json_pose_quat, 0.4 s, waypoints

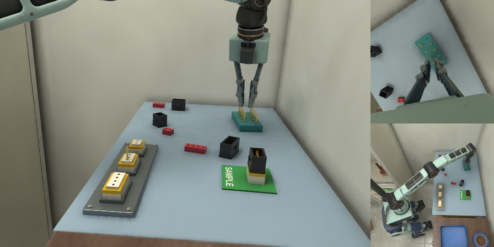R 750 207 88, 17 23 -96, 81 -59 0, 14. Base. Camera 306 -566 301, 31 90 -32, 95 -31 4
{"arm": {"position": [0.750, 0.207, 0.088], "rotation": [0.065, -0.880, -0.451, -0.132], "gripper": 0.014}, "base": [0.000, 0.000, 0.000]}

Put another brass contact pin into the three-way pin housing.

{"arm": {"position": [0.750, 0.206, 0.058]}}
